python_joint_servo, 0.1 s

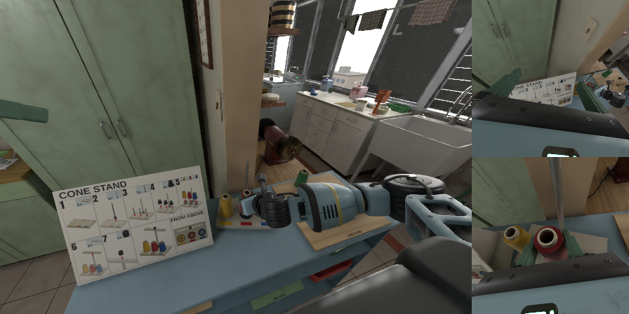R joints 82 50 -97 121 10 -64 -94, 518 -189 120, 81 11 -58, 13 -99 0, 48. L joints 15 130 28 124 -70 35 31, 437 233 531, 78 -34 -53, -43 -90 -5, 110. Torso joints 499. Base. Head -17 34. Camera 123 -26 602, 79 -24 -56, -29 -96 0
right.servo_j([1.424, 0.880, -1.689, 2.109, 0.181, -1.109, -1.637])
right.gripper.move(0.048)
left.servo_j([0.263, 2.270, 0.481, 2.169, -1.221, 0.613, 0.546])
left.gripper.move(0.110)
torso.move(0.499)
base.move(0.000, 0.000, 0.000)
head.move(-0.299, 0.600)

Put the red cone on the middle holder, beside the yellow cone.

right.servo_j([1.384, 0.867, -1.698, 2.075, 0.131, -1.087, -1.615])
right.gripper.move(0.045)
head.move(-0.297, 0.600)
